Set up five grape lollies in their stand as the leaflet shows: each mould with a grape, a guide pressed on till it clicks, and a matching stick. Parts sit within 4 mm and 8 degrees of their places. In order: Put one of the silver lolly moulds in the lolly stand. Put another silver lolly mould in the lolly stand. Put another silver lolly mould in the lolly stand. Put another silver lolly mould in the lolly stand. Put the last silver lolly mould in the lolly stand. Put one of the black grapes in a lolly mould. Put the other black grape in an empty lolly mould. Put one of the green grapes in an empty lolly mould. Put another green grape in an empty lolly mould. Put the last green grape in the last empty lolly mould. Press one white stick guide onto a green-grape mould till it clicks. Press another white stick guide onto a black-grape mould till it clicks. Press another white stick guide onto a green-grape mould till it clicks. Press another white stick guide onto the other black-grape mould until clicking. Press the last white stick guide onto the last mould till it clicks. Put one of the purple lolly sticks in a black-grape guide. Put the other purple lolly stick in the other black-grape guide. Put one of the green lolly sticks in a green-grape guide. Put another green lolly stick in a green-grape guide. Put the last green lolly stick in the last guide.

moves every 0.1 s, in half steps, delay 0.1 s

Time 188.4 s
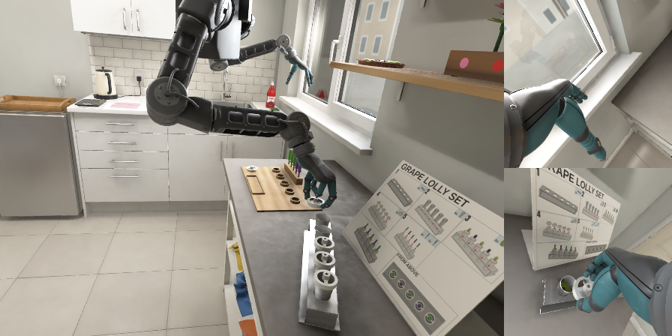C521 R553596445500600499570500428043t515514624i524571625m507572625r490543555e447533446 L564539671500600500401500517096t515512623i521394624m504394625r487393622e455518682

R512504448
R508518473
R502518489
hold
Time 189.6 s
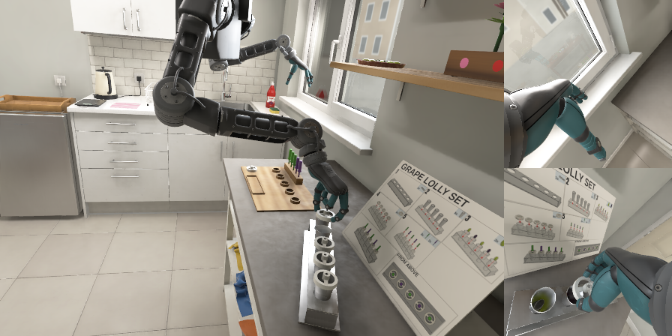C521 R557600436495600495568499427042t515515624i524571625m506572625r490543555e453535447 L564539671500600500401500517096t515512623i521394624m504394625r487393622e455518682

R507534507492502510500
R503532505496500505500t503538489
R498526501
R499516498
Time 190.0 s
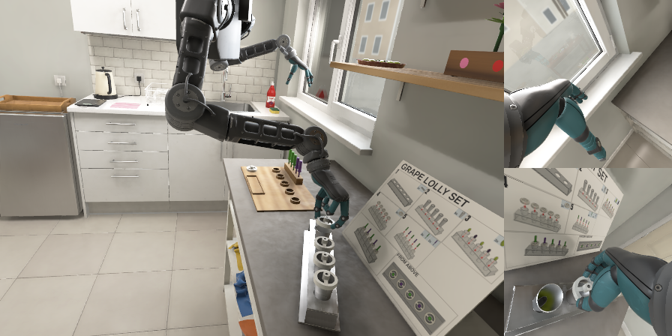C521 R557607437489599490567500426042t515515625i524571625m507572625r490543555e457538450 L564539671500600500401500517096t515512623i521394624m504394625r487393622e455518682

R497508495
R491504491
R491504491504500495500
R494506495509500489500
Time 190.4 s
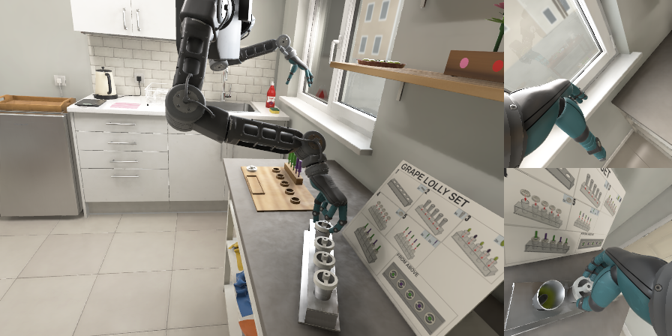C521 R556608436490599490568499426042t515515625i524571625m507572625r490543555e456538450 L564539671500600500401500517096t515512623i521394624m504394625r487393622e455518682

R496508498513500484500e476490490
R497508500516500484500
R496508501512500489500
R497508502508500494500
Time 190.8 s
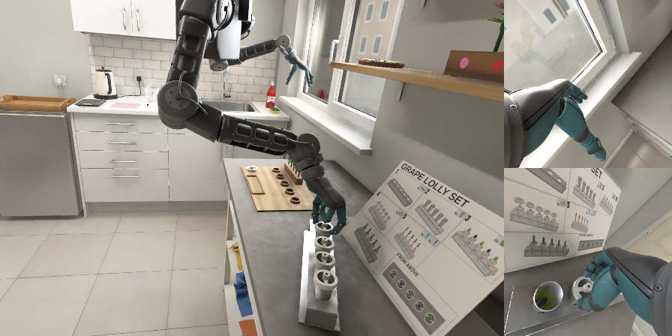C521 R557609435499600497567499426042t515514625i524570625m507572625r490543555e452536448 L564539671500600500401500517096t515512623i521394624m504394625r487393622e455518682

R498508504503500498500
hold
hold
hold
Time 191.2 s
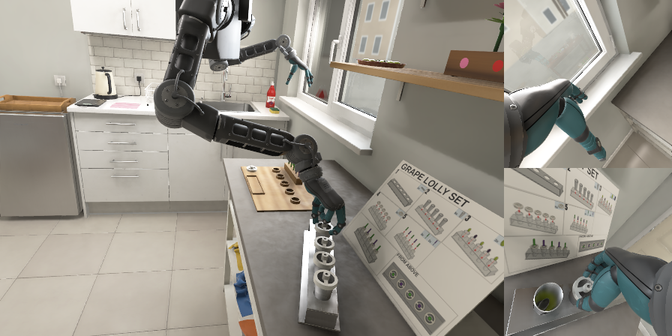C521 R557609435503600500567498426042t515514625i525570625m507572625r490543555e451536448 L564539671500600500401500517096t515512623i521394624m504394625r487393622e455518682

R498498504
R496486505
R498466504
R498450501501500502500
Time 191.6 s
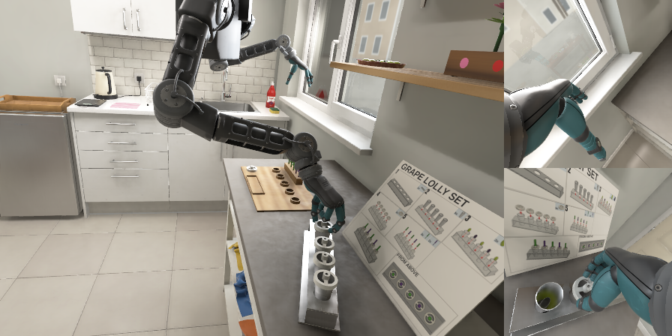C521 R556606436502600501567499426042t515514625i524570625m507572625r490543555e450535447 L564539671500600500401500517096t515512623i521394624m504394625r487393622e455518682

R500454500
R498468501
R500482503
hold
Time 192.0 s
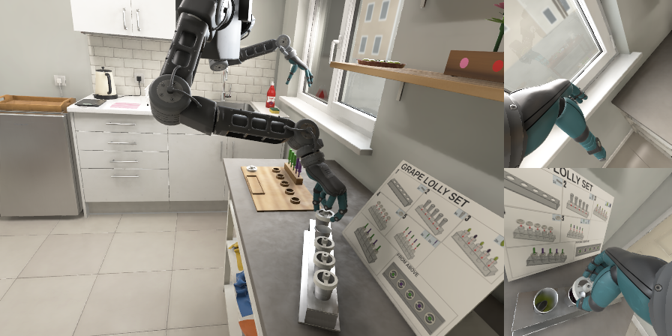C521 R556599436502600501567500426042t515514625i524570625m507572625r490543555e449533445 L564539671500600500401500517096t515512623i521394624m504394625r487393622e455518682

hold
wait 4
R504506499495502506500
R508514501489502512500
R510524503487502516500
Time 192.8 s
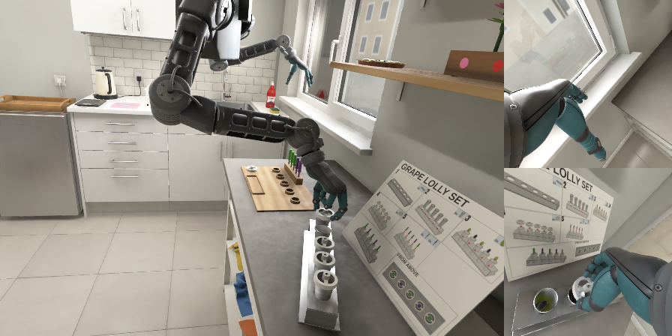C521 R556599436500600500567500426042t515514625i524570625m507572625r490543555e450533445 L564539671500600500401500517096t515512623i521394624m504394625r487393622e455518682

R507532503485502518500
R506534501489500512500
R504530502495500506500
R500524500
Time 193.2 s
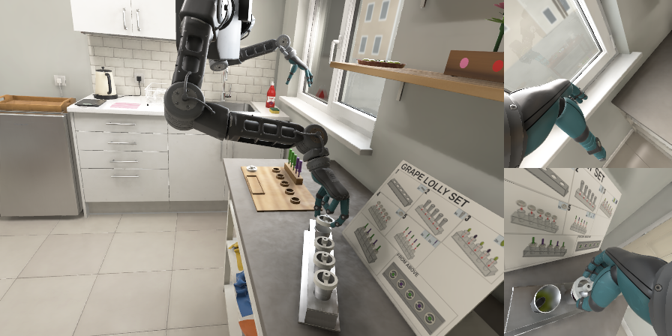C521 R558605436489599490566500425042t515514625i524570625m507572625r490543555e458538449 L564539671500600500401500517096t515512623i521394624m504394625r487393622e455518682

R500516500
R495510496
R491504491
R491504491504500495500
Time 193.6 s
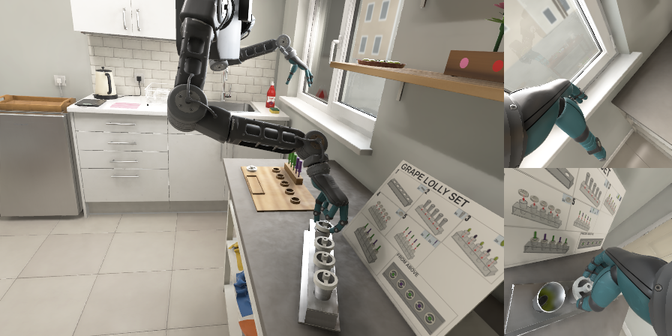C521 R557609436488599490566500425042t515514625i524570625m507572625r490543555e457538450 L564539671500600500401500517096t515512623i521394624m504394625r487393622e455518682

R494506495509500489500e479488488
R496506498514500485500e475488488
R498504497515500482500
R500502500511500488500
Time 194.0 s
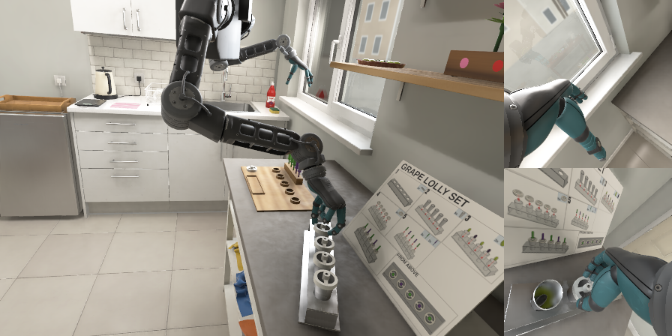C521 R556610435495600496566500425042t515514625i524570625m507572625r490543555e454536448 L564539671500600500401500517096t515512623i521394624m504394625r487393622e455518682

R500502500505500494500
R501502502503500498500
R500502500502500499500t504539488m499482494
hold
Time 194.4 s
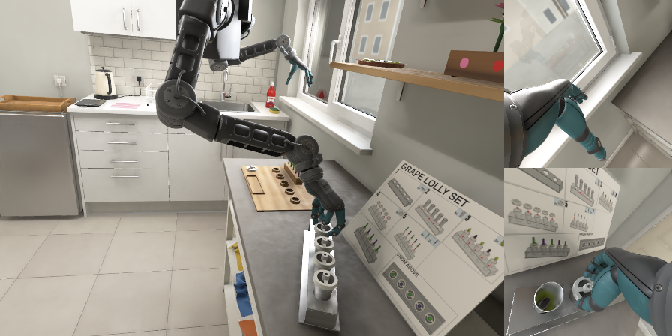C521 R556610435501600501566500425042t515514625i524570625m507572625r490543555e452536448 L564539671500600500401500517096t515512623i521394624m504394625r487393622e455518682

hold
hold
hold
R500508500
R500512500
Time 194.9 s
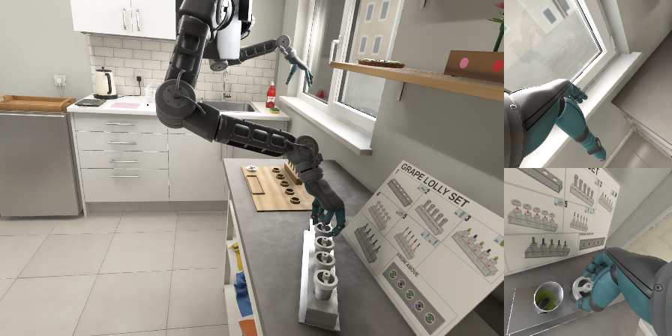C521 R556610435501600501566500425042t515515624i524571625m506572625r490543555e452536448 L564539671500600500401500517096t515512623i521394624m504394625r487393622e455518682

R498514501
R497516502
R497516502
R497516502
hold
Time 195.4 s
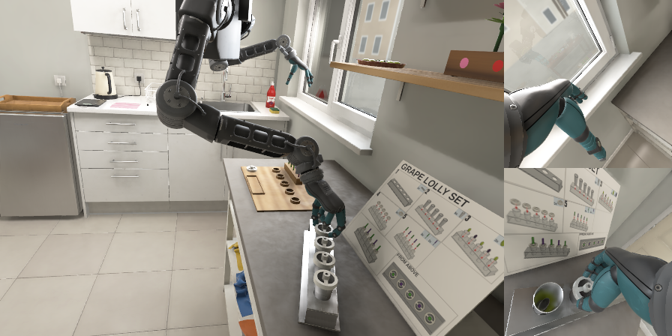C521 R557611435501600501566500425042t515514624i524570625m506571625r490543555e452536448 L564539671500600500401500517096t515512623i521394624m504394625r487393622e455518682

hold
R498506504t503530494i497486497m500487497
R496508505t501511499i499495499m500495499
R497508502t500499500i500501500m500501500
R497506502t500497500i501503500m500503500
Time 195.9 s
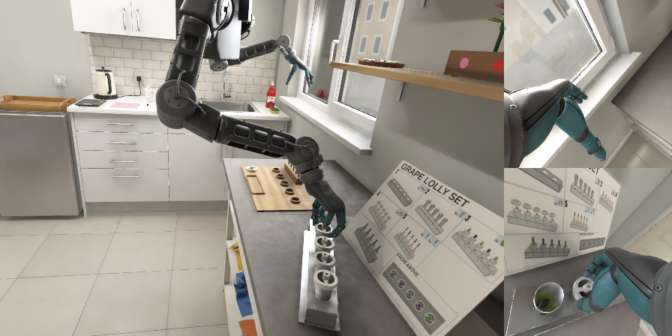C521 R557610435501600501566500425045t514512624i524571625m506572625r490543555e452536448 L564539671500600500401500517096t515512623i521394624m504394625r487393622e455518682

R497502502t500496500i500505500m500505500
R498496501t501488499i500518500m500518499r500498505
R500480503t501490499m500517499r500498507
R497466507500498500500t500495500m500511500r500498508
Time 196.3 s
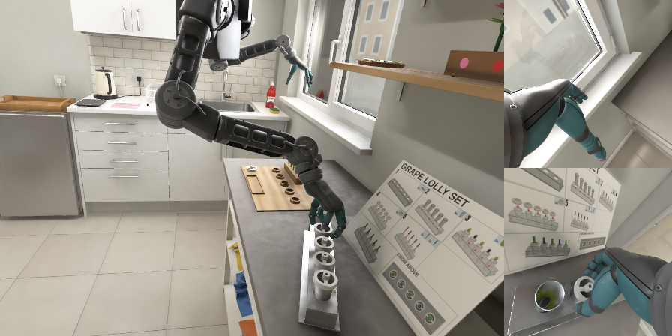C521 R556609435501600501566500425071t515502624i524587625m506588625r490541560e451536448 L564539671500600500401500517096t515512623i521394624m504394625r487393622e455518682

R492464527500490500500t500501500
R484470550500482500500i499501500r500500503
R475484576498474501500t500502500m500499500r500500502
R469496595498468501500e471488496
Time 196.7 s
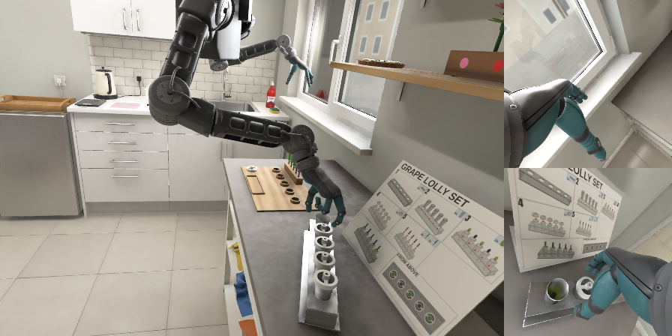C521 R554603443501600501573500431073t515503624i524590625m506591625r490540565e448533446 L564539671500600500401500517096t515512623i521394624m504394625r487393622e455518682

R467506606500466500500e473490500
R465510607500464500500
R465512607500464500500
R465512607500464500500
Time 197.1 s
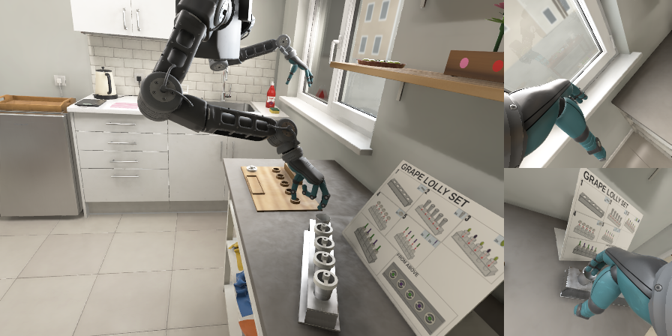C521 R546604468501600500589500455072t515503624i523590625m506590625r490540566e441532447 L564539671500600500401500517096t515512623i521394624m504394625r487393622e455518682

R467512606500464500500
R467512606500464500500
R465512607500464500500e497508510
R465512607500464500500
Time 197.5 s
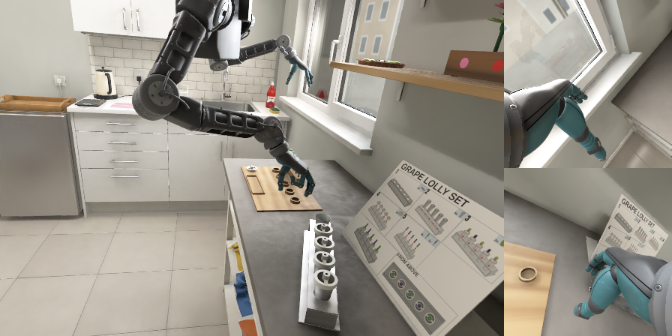C521 R538607490501600500598499480072t515504624i523590625m506590625r490540566e439533450 L564539671500600500401500517096t515512623i521394624m504394625r487393622e455518682

R466512605500466500500
R467512606501466502500
R465512607501464502500
R466512605500464500500
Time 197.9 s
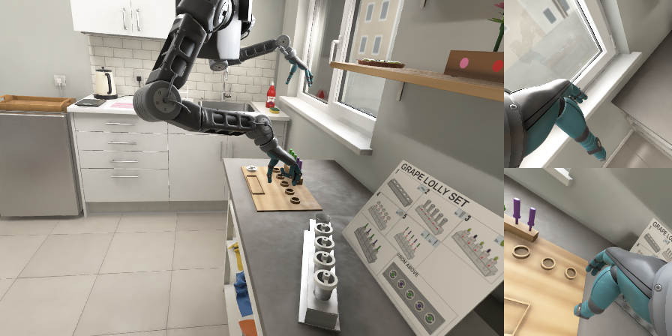C521 R532609510501600500600499502072t515504624i523590625m506590625r490540566e439536453 L564539671500600500401500517096t515512623i521394624m504394625r487393622e455518682

R466512605500464500500
R465512607501464502500e520522525
R467510606501464502500e524522527
R467510606500464500500e523524533
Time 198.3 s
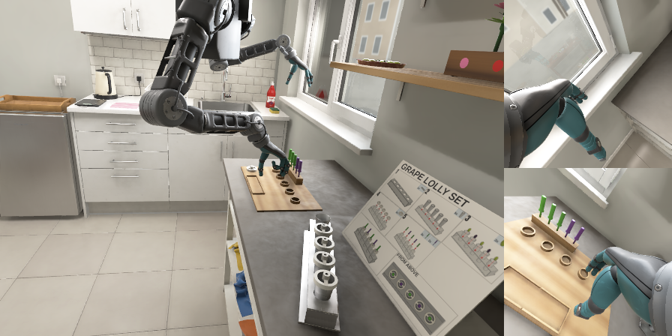C521 R525611532500600500596500528072t515504624i523590625m506590625r490540566e441541459 L564539671500600500401500517096t515512623i521394624m504394625r487393622e455518682

R465512607500464500500
R465512607501466502500
R466512605501466502500
R466512605501464502500
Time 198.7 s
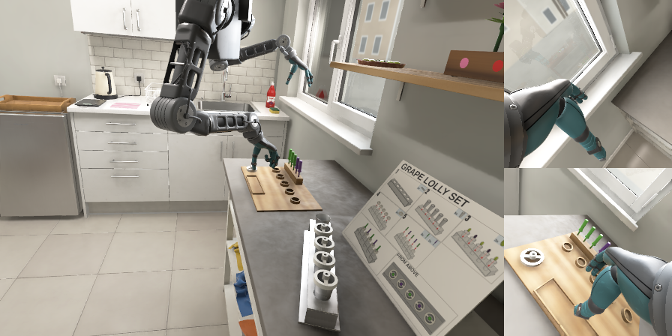C521 R516614558500600500584500554072t515504624i523590625m506590625r490540566e447547470 L564539671500600500401500517096t515512623i521394624m504394625r487393622e455518682

R467512606500464500500
R466510605500464500500
R467512596501468502500
R475516579501474502500e538514544
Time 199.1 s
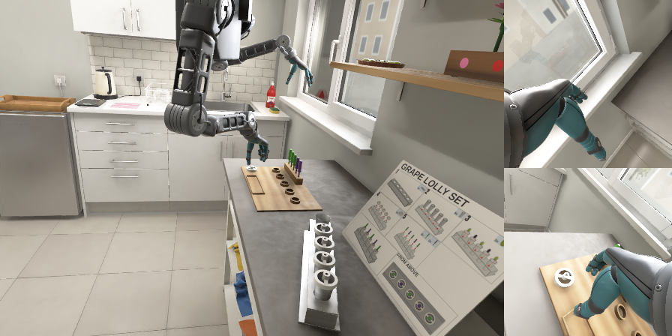C521 R509616579500600500567500574072t515504624i523590625m506590625r490540566e454552481 L564539671500600500401500517096t515512623i521394624m504394625r487393622e455518682

R485522552500482500500
R491526526500490500500
R494518509
hold
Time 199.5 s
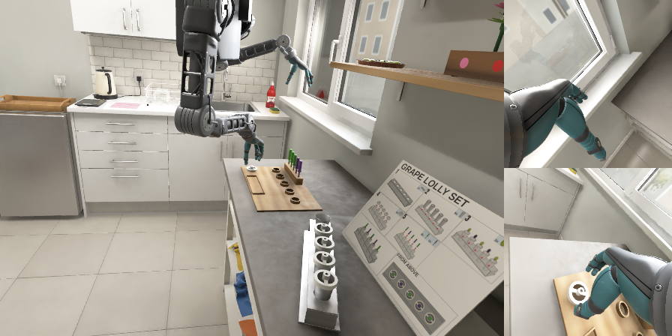C521 R507621587500600499561500579072t515504624i523590625m506590625r490540566e458553485 L564539671500600500401500517096t515512623i521394624m504394625r487393622e455518682

hold
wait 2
R503506500t500507500i500494500m500495500
R504514499
R507522500t500506500i500494500m500495500
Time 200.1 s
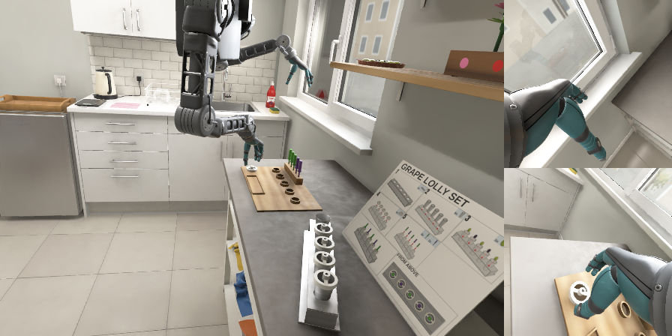C521 R507621587500600500561500579069t515505624i523589625m506589625r490540566e458553486 L564539671500600500401500517096t515512623i521394624m504394625r487393622e455518682

R506528498t500506500i500494500m500495500
R504528499i500495500m500495500
R502526499t500504500i500495500m500495500
R500520500t500504500i500495500m500495500
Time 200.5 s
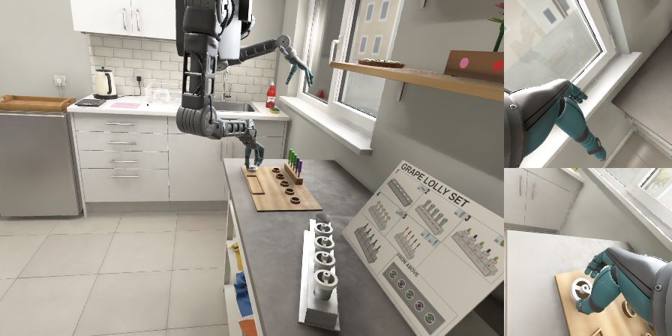C521 R508626587500600500561500579053t515513624i523581625m506582625r490540566e459553487 L564539671500600500401500517096t515512623i521394624m504394625r487393622e455518682

R500514500t500504500i500495500m500495500
Ri500495500m500495500
Rt500499500i500501500m500495500
Rt500504500i500499500m500498500
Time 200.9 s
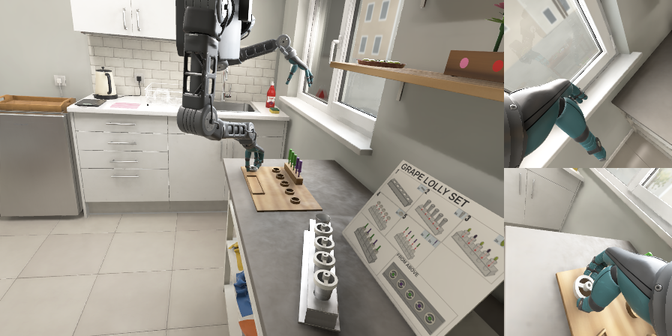C521 R508629587500600500561500579047t515515624i524577625m506576625r490540566e459553488 L564539671500600500401500517096t515512623i521394624m504394625r487393622e455518682

Rt501513499i500495500m500495499r500500498
Rt502521497i499490499m500492498r500500497
Rt502522496i499490498m500490497r500500497
R499502498t501522496i499488498m500488497r500500497
R499486496i499488498r500500497
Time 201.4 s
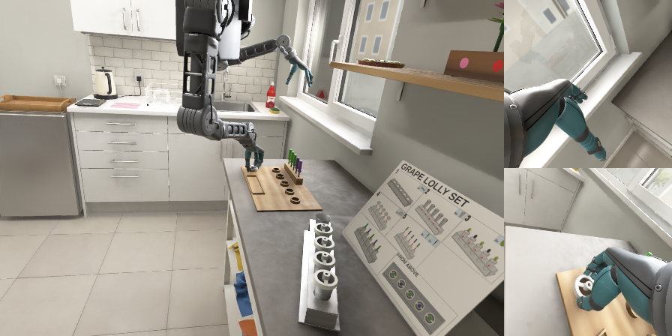C521 R508629587500600500561500579043t515517624i524575625m506576625r490540562e459553488 L564539671500600500401500517096t515512623i521394624m504394625r487393622e455518682

R501470492500502500500t501522495r500500497
R509462474500508500500r500501497
R517464454500514500500
R527470427500520500500r500501498
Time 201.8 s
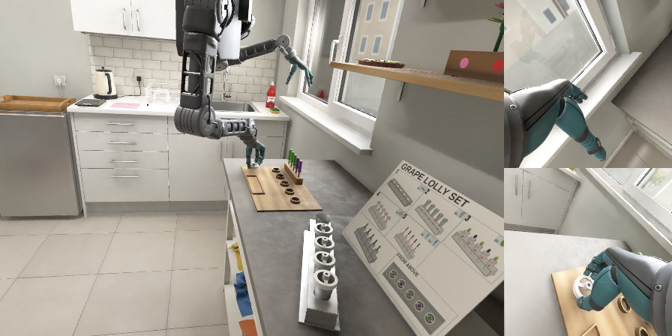C521 R510622582500600500565500576043t515517624i524575625m506576625r490541558e457553483 L564539671500600500401500517096t515512623i521394624m504394625r487393622e455518682

R535476407500526500500
R538478398500528500500r500501498e481480438
R538478398500530500500
R540478396500530500500
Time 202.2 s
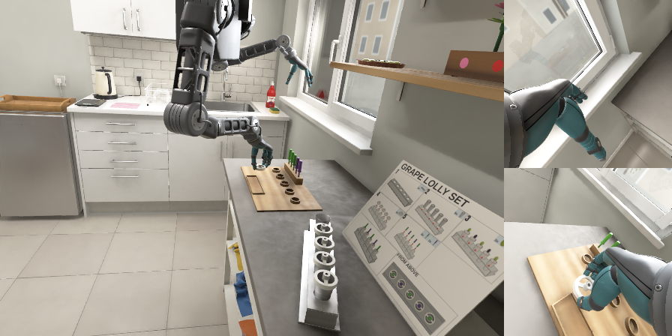C521 R518617561500600500579500562043t515517624i524575625m506576625r490542556e452549470 L564539671500600500401500517096t515512623i521394624m504394625r487393622e455518682

R538480398500530500500
R538480398500530500500
R540478396499530498500
R540478396499528498500
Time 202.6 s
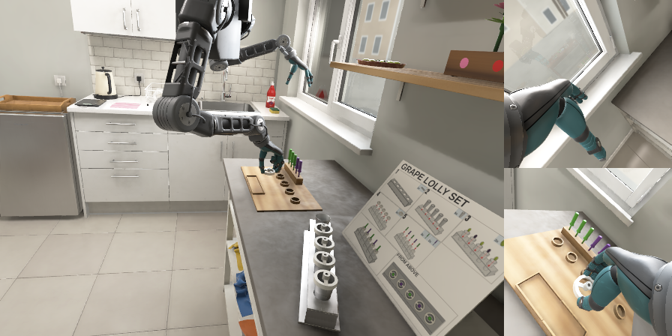C521 R525613542500600501589500545043t515517624i524575625m506576625r490542556e449545463 L564539671500600500401500517096t515512623i521394624m504394625r487393622e455518682

R538478398500528500500
R538478398500530500500e497472458
R540478396498530501500
R540478396497530500500
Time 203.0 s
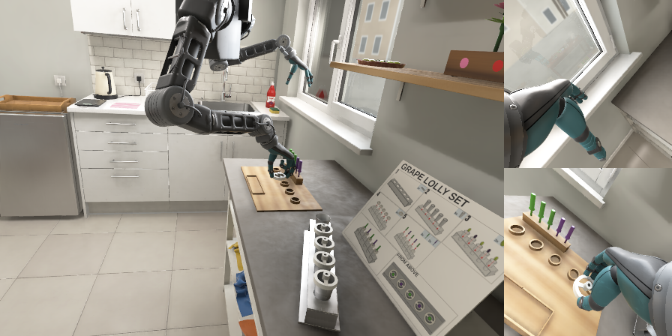C521 R534608518500600500597500523043t515517624i524575625m506576625r490542556e447537451 L564539671500600500401500517096t515512623i521394624m504394625r487393622e455518682

R539478399500530500500
R538480398500530500500
R540478396499528498500
R538478398499528498500
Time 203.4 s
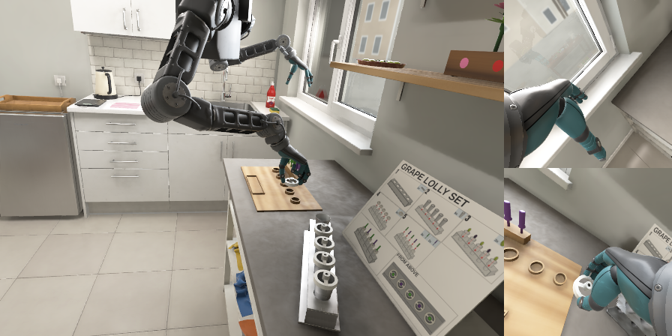C521 R543604496500600500600500501043t515517624i524575625m506576625r490542556e446532444 L564539671500600500401500517096t515512623i521394624m504394625r487393622e455518682

R538478398500530500500
R541478398500530500500e514478475
R541478398500530500500
R540478396498530501500
